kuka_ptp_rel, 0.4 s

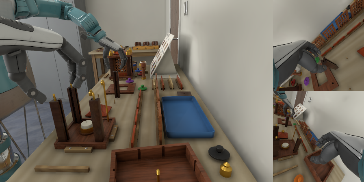R joints 62 78 -63 124 94 -37 2, 422 -206 1059, 2 36 -93, 74 62 26, 47, tips 15 16 124, 24 78 126, 6 78 126. L joints 108 83 -122 131 44 -54 65, 413 336 978, -1 0 -100, -100 0 1, 46, tips 16 -17 124, 24 -77 125, 6 -77 125. Torso joints 356. Base. Camera 590 -494 1153, -9 94 -34, 100 8 -5

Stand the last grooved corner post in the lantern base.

R: PTP_REL {A1 -0.02, A2 0.06, A3 0.01, A4 0.04, A5 0.04, A6 0.04, A7 -0.04}
R: GRIP(47.3)
L: PTP_REL {A1 -4.85, A2 -2.47, A3 -1.23, A4 -2.09, A5 -6.85, A6 2.25, A7 6.30}
L: GRIP(20.2)
L: SET_thumb({thumb_x 0.0, thumb_y -6.9, thumb_z 0.1})
L: SET_index({index_x 0.0, index_y 6.1, index_z 0.0})
L: SET_middle({middle_x -0.3, middle_y 7.6, middle_z 0.1})
